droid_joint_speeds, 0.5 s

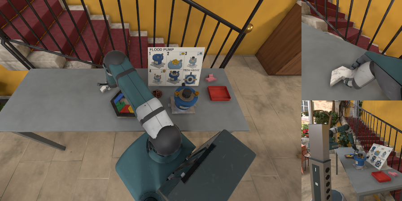R joints 7 66 87 -17 39, 728 -44 21, 26 35 -90, 80 -60 0, 14, tips 15 27 124, 16 68 125, 6 44 68. Torso joints 715. Base. Head -41 57. Camera -8 127 853, 40 -36 -84, -66 -75 0

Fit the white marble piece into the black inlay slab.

[-0.02, -0.01, -0.12, 0.25, -0.40, 1.00, 0.000, 0.000, 0.000, 0.000, 0.000, 0.000, 0.000, 0.000, -0.008, 0.000, 0.000, 0.000, 0.000, 0.00, 0.00]
